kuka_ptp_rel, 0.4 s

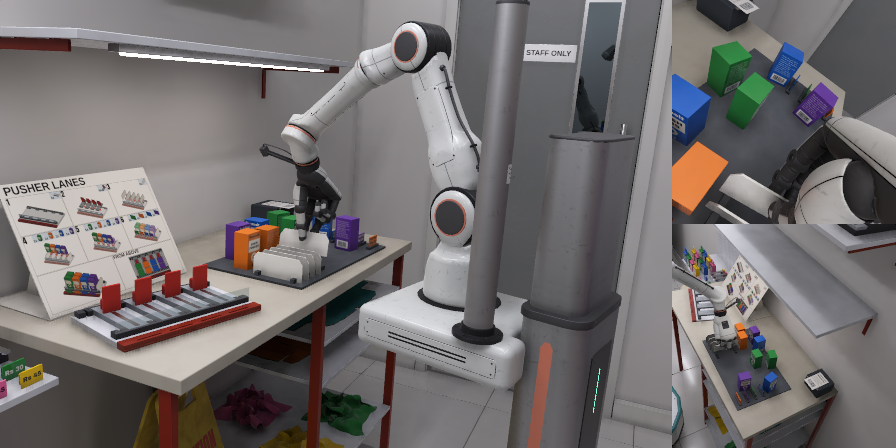R joints 6 19 107 -48 59 78, 603 -125 102, -2 20 -98, 18 -96 -20, 0, tips 21 57 176, 34 75 179, 8 77 177, -14 58 84, -30 58 76. Torso joints 541. Base. Camera -509 1142 513, 61 -76 -22, -78 -63 5

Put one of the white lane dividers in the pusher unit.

PTP_REL {A1 -0.71, A2 -4.68, A3 -3.83, A4 -0.01, A5 9.32, A6 -7.48}
SET_thumb({thumb_x -0.3, thumb_y -1.2, thumb_z 0.4})
SET_ring({ring_x -0.5, ring_y 0.6, ring_z -3.0})
SET_little({little_x -0.7, little_y 1.4, little_z -3.1})
